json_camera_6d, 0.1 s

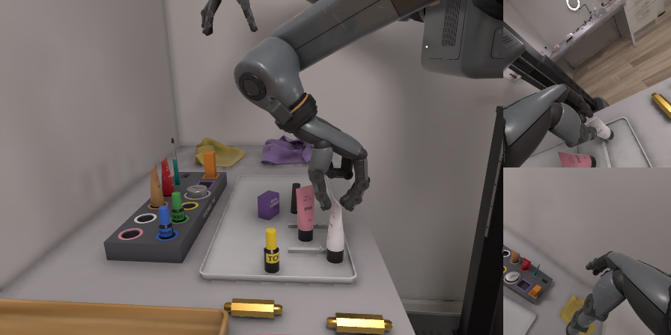R -54 -348 861, 4 95 31, -99 0 14, 96, tips 17 -13 122, 29 106 123, 6 107 125, -18 107 121. L 132 51 535, 4 95 30, -100 6 -7, 17, tips 17 -30 124, 25 -64 124, 6 -63 125, -13 -40 67. Camera 1108, -4 -95 -31
{"right": {"position": [-0.054, -0.348, 0.861], "rotation": [-0.134, 0.311, -0.941, -0.990, -0.002, 0.140], "gripper": 0.096, "thumb": [0.017, -0.013, 0.122], "index": [0.029, 0.106, 0.123], "middle": [0.006, 0.107, 0.125], "ring": [-0.018, 0.107, 0.121]}, "left": {"position": [0.132, 0.051, 0.535], "rotation": [0.090, 0.301, -0.949, -0.995, 0.063, -0.075], "gripper": 0.017, "thumb": [0.017, -0.030, 0.124], "index": [0.025, -0.064, 0.124], "middle": [0.006, -0.063, 0.125], "ring": [-0.013, -0.040, 0.067]}}

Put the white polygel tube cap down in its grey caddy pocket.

{"right": {"position": [-0.054, -0.348, 0.861], "rotation": [-0.134, 0.311, -0.941, -0.990, -0.002, 0.140], "gripper": 0.096, "thumb": [0.017, -0.013, 0.122], "index": [0.029, 0.106, 0.124], "middle": [0.006, 0.107, 0.125], "ring": [-0.018, 0.107, 0.121]}, "left": {"position": [0.132, 0.068, 0.541], "rotation": [0.090, 0.301, -0.949, -0.995, 0.062, -0.075], "gripper": 0.009, "thumb": [0.017, -0.035, 0.124], "index": [0.025, -0.060, 0.124], "middle": [0.006, -0.059, 0.125], "ring": [-0.013, -0.040, 0.066]}}
